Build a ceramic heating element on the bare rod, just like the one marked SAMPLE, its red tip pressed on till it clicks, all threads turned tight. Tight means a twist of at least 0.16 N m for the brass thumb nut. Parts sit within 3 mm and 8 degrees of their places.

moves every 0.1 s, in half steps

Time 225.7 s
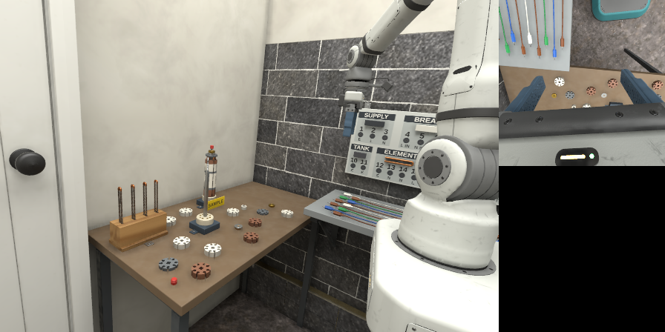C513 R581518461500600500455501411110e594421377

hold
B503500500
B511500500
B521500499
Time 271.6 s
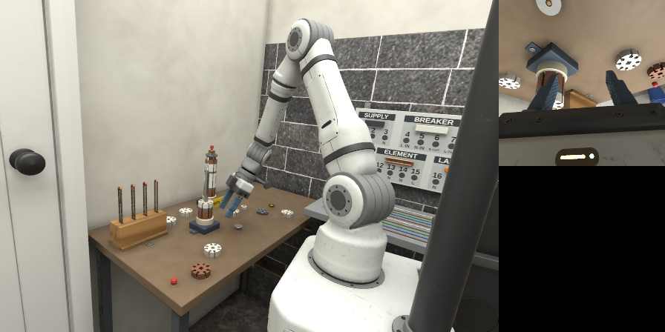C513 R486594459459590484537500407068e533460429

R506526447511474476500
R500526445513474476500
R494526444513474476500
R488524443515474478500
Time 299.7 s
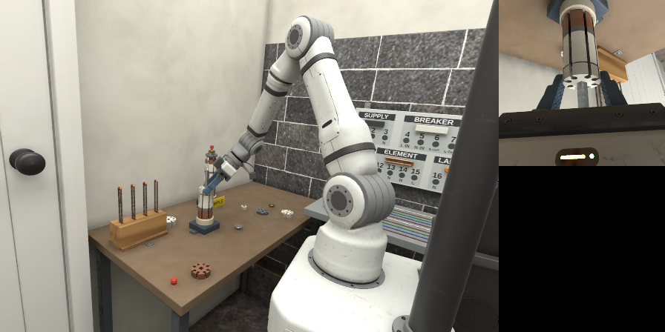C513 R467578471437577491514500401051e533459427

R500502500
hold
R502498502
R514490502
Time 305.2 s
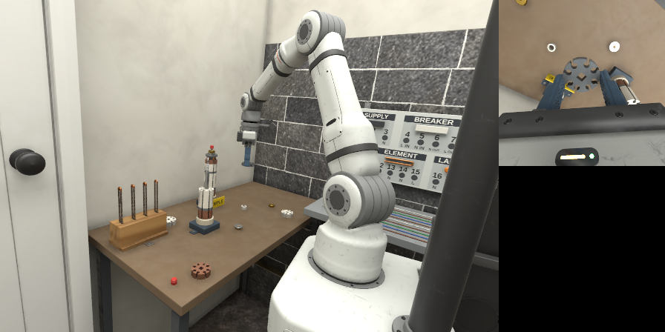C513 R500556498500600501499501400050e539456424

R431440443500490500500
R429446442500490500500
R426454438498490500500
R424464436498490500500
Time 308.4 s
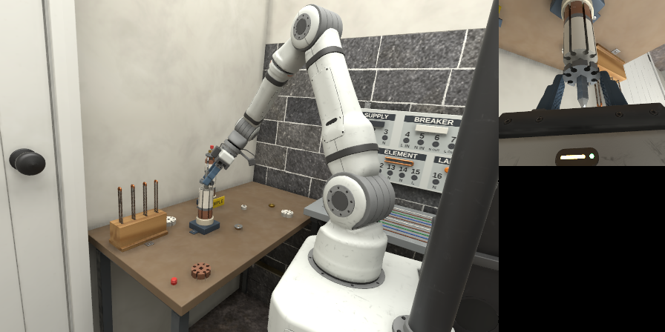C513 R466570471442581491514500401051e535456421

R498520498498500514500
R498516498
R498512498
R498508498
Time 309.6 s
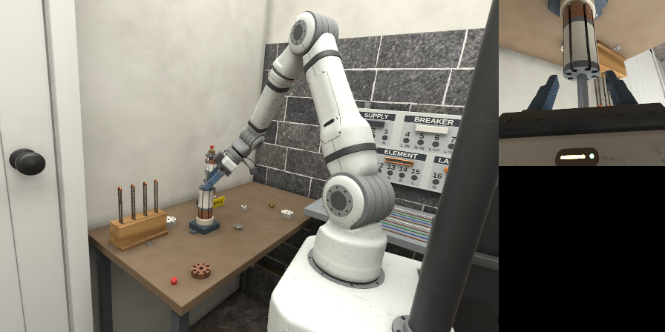C513 R467573471436577491514500401068e535457425

R529488504
R555486514499500496500
R579490527501500490500
R588512538502500484500
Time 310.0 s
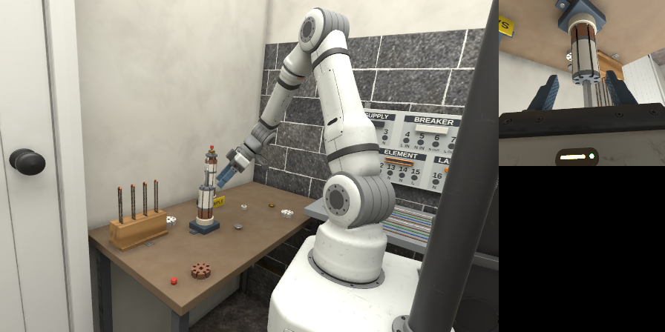C513 R480571475440579491514500401068e540455424

R587534546503500477500
R584546550502500475500
R584546552504500475500
R586546550504500475500
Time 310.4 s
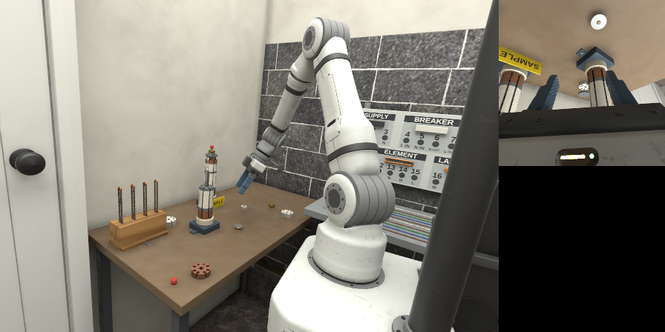C513 R499580486454589493514500401068e544458430

R586546550504500475500
R586546552504500475500
R586544552504500475500
R586544552504500475500
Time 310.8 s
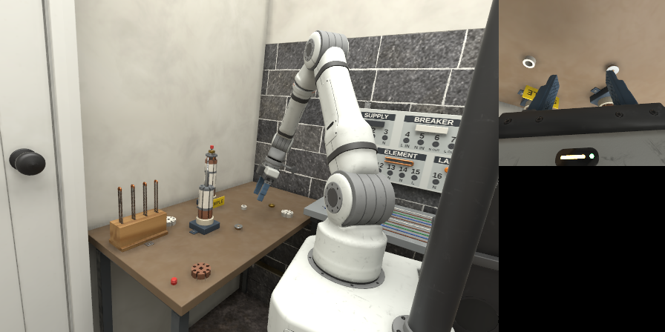C513 R518590496471595495514500401068e547463439

R586546552504500475500
R584544552504500473500
R584544552504500473500
R584542550504500475500
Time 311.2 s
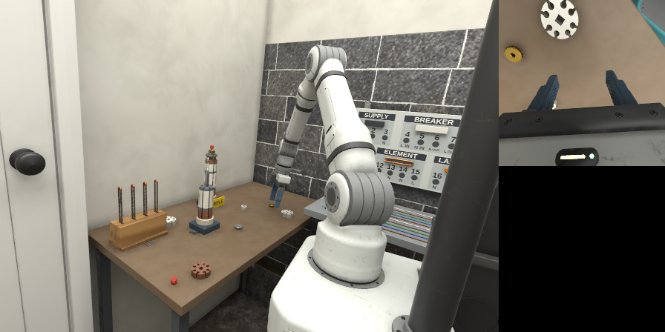C513 R536599507489599498514500401068e551469448

R580540547503500477500
R562532536503502481500
R540522525502500488500
R520508513
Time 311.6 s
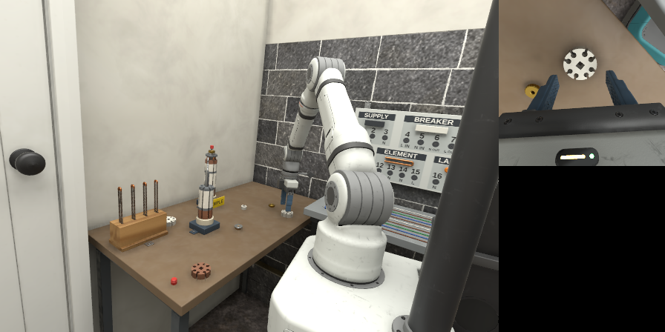C513 R548605514499600499514499401068e553475454

hold
R500500500
hold
R500502500
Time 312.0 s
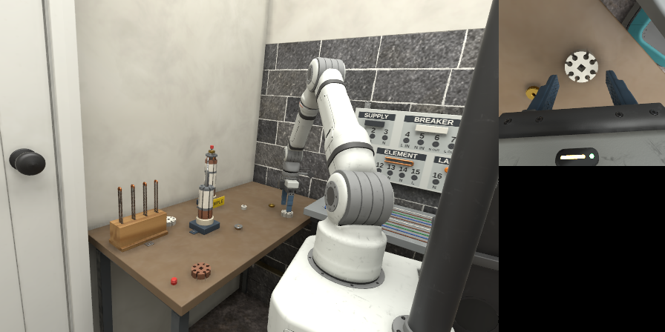C513 R548605515500600499514499401068e554476455

R502510500
R506522501502502498500
R506528501
R502528500
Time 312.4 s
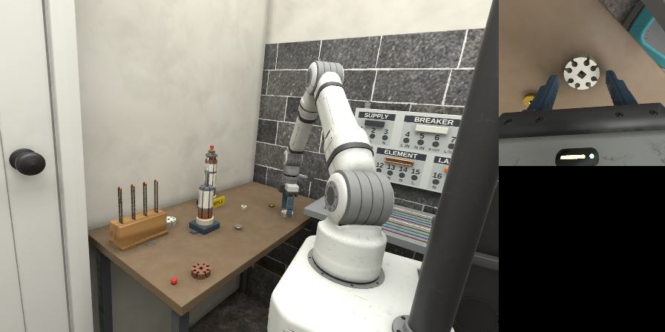C513 R549610515501600500514500401068e554478457

R500522500
R500514500
R500506500
R500502500
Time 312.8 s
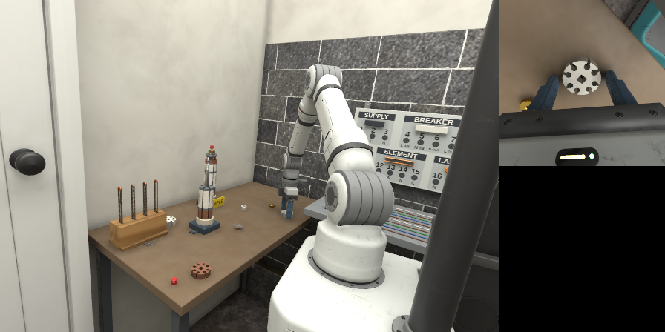C513 R549613515501600500514500401068e553480459

hold
hold
R500500500500500500475
hold
hold
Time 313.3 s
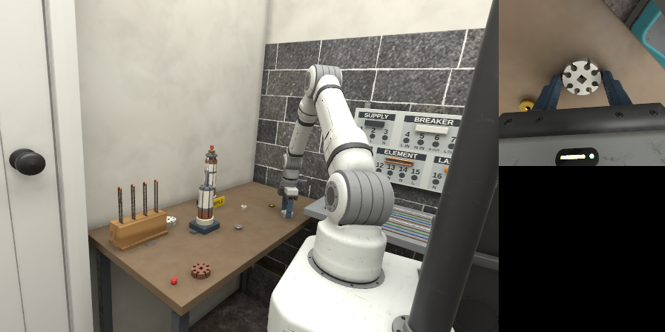C513 R549613515501600500514500401054e553480459

hold
hold
hold
hold
R500498500500500500490
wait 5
R500482500
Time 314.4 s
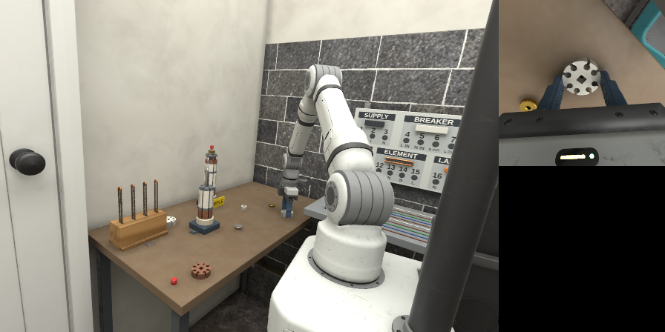C513 R549613515501600500514500401051e553480459

R498458498
R493428495
R484406490
R476396485
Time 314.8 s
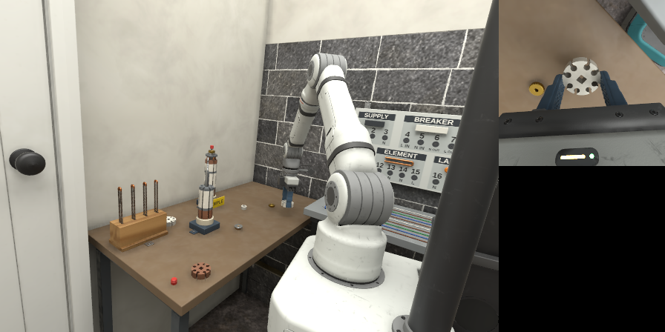C513 R547599514501600500513500401051e553471451

R467396483
R456402478
R448408473
R441414468
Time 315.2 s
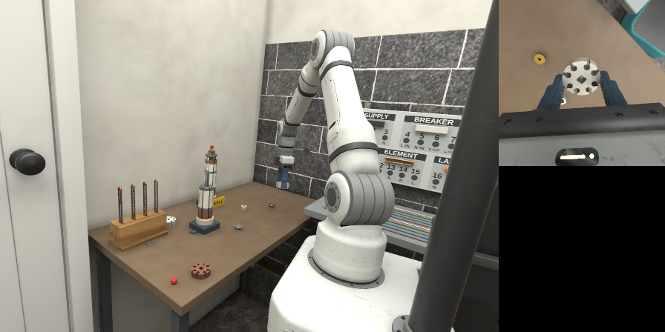C513 R538577509501600500513500401051e551461437

R432422465
R424432461
R419440457
R417446455
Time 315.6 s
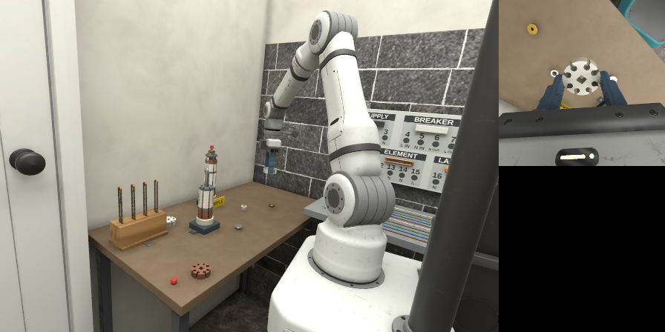C513 R522562501501600500513500401051e546455425

R414450454
R413452454
R411454454
R410458452
